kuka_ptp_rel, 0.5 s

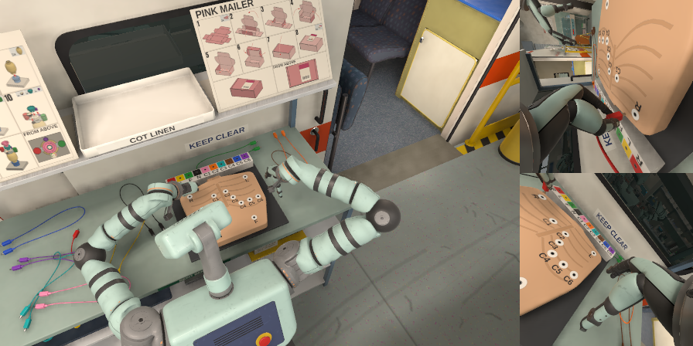R joints 76 138 -27 134 -85 68 -158, 441 -317 132, 0 0 -100, 100 0 0, 81, tips 13 -10 103, 18 89 104, 3 90 105. L joints 105 45 -48 109 90 -82 3, 589 -40 99, 64 -3 -76, 5 100 1, 2, tips 15 -29 104, 13 -49 106, 5 -38 53. Torso joints 57. Base. Camera -223 49 1096, 58 -27 -76, -44 -90 -2

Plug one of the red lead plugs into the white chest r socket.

R: PTP_REL {A1 -0.06, A2 -0.04, A3 0.05, A4 -0.02, A5 -0.03, A6 0.01, A7 0.02}
L: PTP_REL {A1 -0.22, A2 0.14, A3 0.09, A4 -0.06, A5 0.01, A6 0.13, A7 -0.33}
L: GRIP(0.0)
